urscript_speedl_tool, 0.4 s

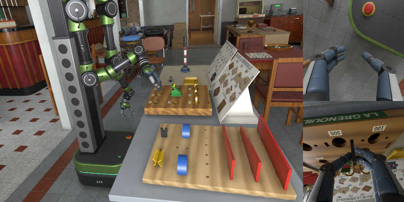R 14 443 1234, 51 86 -3, 14 -5 99, 3, tips 0 -10 145, 12 9 147, -12 10 146. L -272 903 1708, 20 97 -15, -97 17 -18, 40, tips 0 29 146, 12 -28 147, -12 -28 147. Base. Camera 1284, -3 40 91, 100 7 0

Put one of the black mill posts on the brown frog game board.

speedl(in_tool([0.004, -0.003, 0.010, -0.04, 0.04, 0.03]), a=5) # right
rq_move(255) # right
set_thumb([0.000, 0.000, 0.000]) # right
set_index([0.000, 0.000, 0.000]) # right
set_middle([0.000, 0.000, 0.000]) # right
speedl(in_tool([0.000, 0.000, 0.000, 0.00, 0.00, 0.00]), a=5) # left
rq_move(174) # left
set_thumb([0.000, 0.000, 0.000]) # left
set_index([0.000, 0.000, 0.000]) # left
set_middle([0.000, 0.000, 0.000]) # left
set_base([0.000, 0.000, 0.000])
